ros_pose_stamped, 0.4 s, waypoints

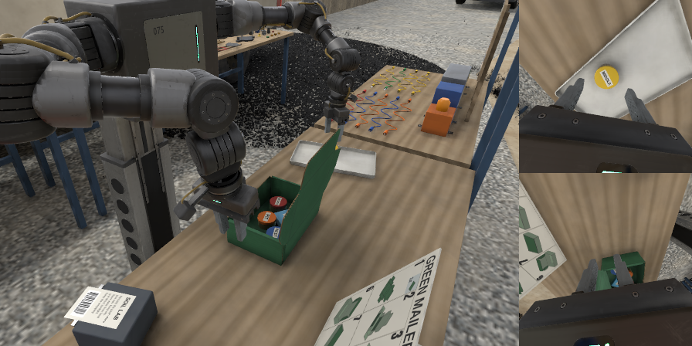R 494 -288 1027, 0 19 -98, -100 -1 0, 30. L 433 505 891, 0 -1 -100, 77 -64 0, 75. Base. Camera 784 -698 1483, -41 73 -54, 86 50 2
right_pose: {position: {x: 0.4943, y: -0.2883, z: 1.0272}, orientation: {x: -0.708, y: 0.700, z: 0.068, w: 0.066}}
right_gripper: {position: 0.0299}
left_pose: {position: {x: 0.4328, y: 0.5049, z: 0.8907}, orientation: {x: 0.905, y: 0.424, z: 0.000, w: 0.003}}
left_gripper: {position: 0.0745}
base: {forward: 0.0000, left: 0.0000, turn_left: 0.000}

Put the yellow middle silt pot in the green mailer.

right_pose: {position: {x: 0.4941, y: -0.2885, z: 1.0271}, orientation: {x: -0.708, y: 0.700, z: 0.069, w: 0.066}}
left_pose: {position: {x: 0.4350, y: 0.5034, z: 0.8306}, orientation: {x: 0.906, y: 0.423, z: 0.000, w: 0.003}}
